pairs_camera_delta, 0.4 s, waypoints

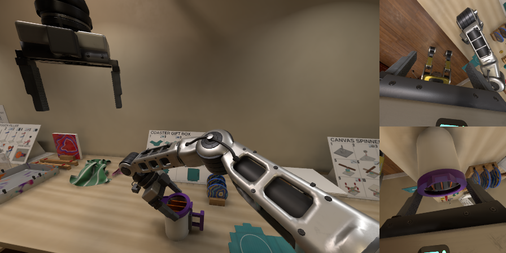R -47 272 451, 68 71 16, 2 -25 97, 97. L -211 -46 252, 0 97 24, 90 -10 42, 110. Base. Camera 490, 0 -97 -24

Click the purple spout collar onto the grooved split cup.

R: position x=+0 y=+3 z=+1 rotation rx=+0.0 ry=-1.0 rz=+3.9 grip=-15 | L: position x=+0 y=+0 z=+0 | base forward=+0 left=+0 turn_left=+0.0
